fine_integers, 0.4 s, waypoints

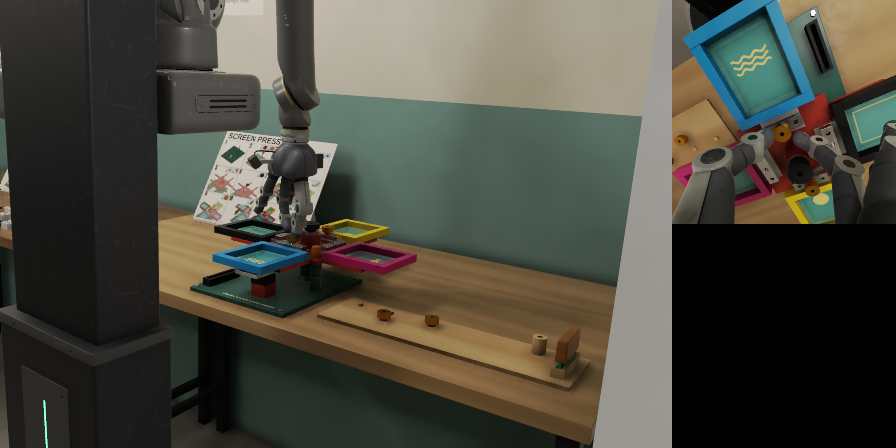R 473 111 942, 0 0 -100, 45 89 -1, 25, tips 0 -25 176, 30 124 157, 0 22 178, -30 124 157. Base. Camera -595 -775 1267, 79 57 -22, 59 -80 5
47310,11106,94190,-7343,-30519,76,2460,0,-2542,17609,3034,12437,15731,0,2248,17832,-3034,12425,15702,0,0,0

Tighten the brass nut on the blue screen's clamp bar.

47062,11065,94167,7174,-30592,81,2456,0,-2499,17597,3034,12479,15726,0,2245,17854,-3034,12451,15680,-2,0,0
